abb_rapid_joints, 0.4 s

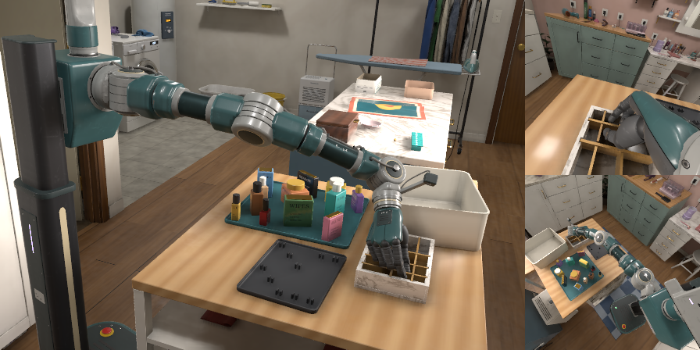R joints 86 78 -131 32 79 -76 143, 203 -863 47, -2 -43 -90, -99 -13 9, 5, tips 16 33 125, 16 61 126, 7 44 71, -10 41 63, -21 39 58. Torso joints 657. Base. Camera -724 -1141 618, 76 54 -37, 59 -80 4
MoveAbsJ [86.0,78.4,-130.6,32.5,79.1,-75.7,143.4], vmax, fine, tool0;
g_MoveTo 4.7;
Set_thumb [15.6,32.9,124.5];
Set_index [15.8,61.1,125.8];
Set_middle [6.7,44.1,70.9];
Set_ring [-9.7,40.5,62.6];
Set_little [-21.5,38.7,57.6];
Set_torso [657.0];
Set_base [0.0,0.0,0.0];

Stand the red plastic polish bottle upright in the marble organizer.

MoveAbsJ [108.4,92.5,-124.4,53.0,52.2,-86.6,139.1], vmax, fine, tool0;
g_MoveTo 17.6;
Set_thumb [14.6,23.9,124.5];
Set_index [14.6,69.0,125.8];
Set_middle [5.7,44.0,73.9];
Set_ring [-9.7,40.4,65.8];
Set_little [-21.5,38.9,59.5];
Set_base [-0.1,0.0,0.0];
